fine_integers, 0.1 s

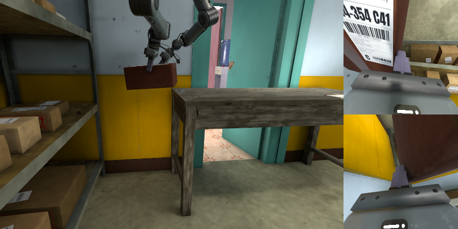R 232 -414 788, 59 23 -77, -22 97 11, 0. L 201 -170 790, 29 -15 -94, -8 98 -19, 0. Base. Camera -231 918 827, 25 -93 -26, -97 -26 2
23216,-41397,78778,-2322,24577,2364,0,20077,-16985,78970,-1568,28385,-2488,0,0,0,0

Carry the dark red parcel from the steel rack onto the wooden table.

23250,-39968,79002,-2391,24426,3050,114,20122,-18401,79760,-1353,28256,-2958,26,-6149,-910,-1
